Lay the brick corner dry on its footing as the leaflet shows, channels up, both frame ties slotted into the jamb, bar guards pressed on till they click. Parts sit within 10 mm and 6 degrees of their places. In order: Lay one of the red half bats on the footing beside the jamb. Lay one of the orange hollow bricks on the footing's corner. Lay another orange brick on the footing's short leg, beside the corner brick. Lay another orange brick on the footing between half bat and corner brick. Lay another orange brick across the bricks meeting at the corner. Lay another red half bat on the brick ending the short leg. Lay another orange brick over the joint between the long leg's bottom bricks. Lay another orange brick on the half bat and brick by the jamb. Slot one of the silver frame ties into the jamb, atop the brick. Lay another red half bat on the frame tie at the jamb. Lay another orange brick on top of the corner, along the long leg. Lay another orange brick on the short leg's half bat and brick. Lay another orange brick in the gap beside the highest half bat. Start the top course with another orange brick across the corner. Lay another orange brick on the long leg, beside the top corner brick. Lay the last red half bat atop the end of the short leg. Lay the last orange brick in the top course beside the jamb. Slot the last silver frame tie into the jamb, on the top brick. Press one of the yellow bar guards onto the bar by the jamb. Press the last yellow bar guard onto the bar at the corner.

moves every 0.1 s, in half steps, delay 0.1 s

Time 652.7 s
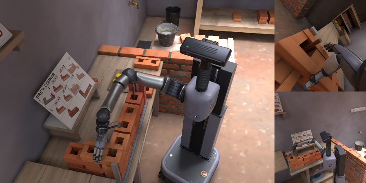C546 R435777411495600497477496403080t513472592i518607592m503608593r490608590e472730502

R504436500
R504448500
R504466500
hold
hold
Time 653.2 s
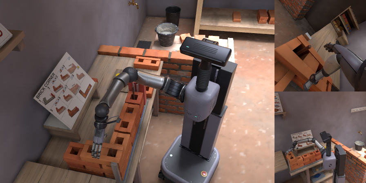C546 R436767411495600497477496403080t513472591i517607592m503608593r490608590e474727501

hold
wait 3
R500500500
R500500498
hold
hold
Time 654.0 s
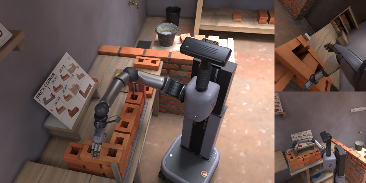C546 R435767410495600497477496403080t513472591i517607592m503608593r490608590e474727501

hold
hold
B500501498
B499503493
B499505484
B499509475
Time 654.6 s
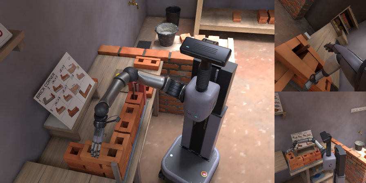C546 R434767413495600498475496403080t513472591i517607592m503608593r490608590e475727503

B499512466
B498515458
B497517450
B497520443
B497523436
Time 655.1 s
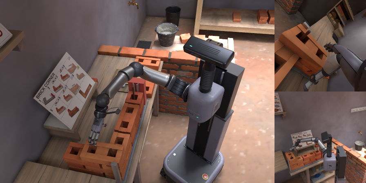C546 R431767433495600498460496408080t513472591i517607592m503608593r490608590e485727515

B498525430
B498526425
B497527421
B497529418
B497530415
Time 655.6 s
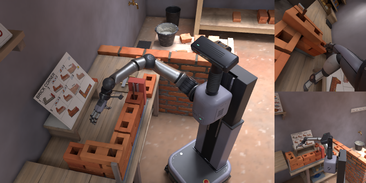C546 R432767467494600500437496422080t513472591i517607592m503608593r490608590e507727532

B497531413
B497531413
B497530413
B497530414
B497529416
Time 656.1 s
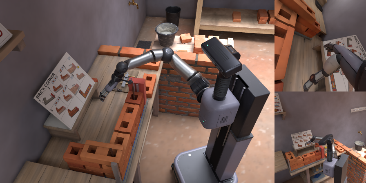C546 R446767505494600502416496445080t513472591i517607592m503608593r490608590e536727544

B498528420
B498527424
B497525429
B497523434
B498521440
